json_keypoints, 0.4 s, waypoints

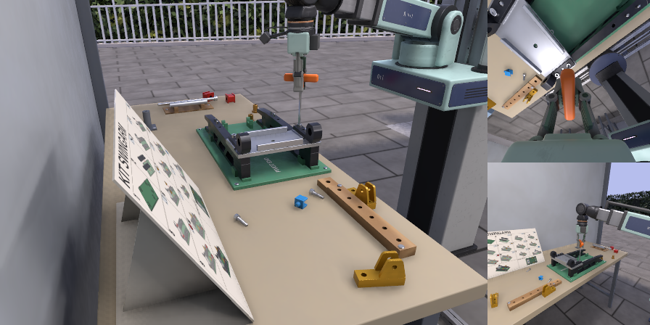R 569 131 1012, -2 1 -100, -61 -79 0, 16. Base. Camera 1010 989 1237, -28 -86 -43, -95 32 -3
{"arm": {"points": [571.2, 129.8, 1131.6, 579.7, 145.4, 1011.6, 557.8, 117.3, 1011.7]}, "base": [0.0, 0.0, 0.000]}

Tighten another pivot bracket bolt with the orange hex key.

{"arm": {"points": [565.6, 127.6, 1131.5, 575.3, 129.6, 1011.5, 555.4, 131.3, 1011.6]}, "base": [0.0, -0.5, 0.000]}
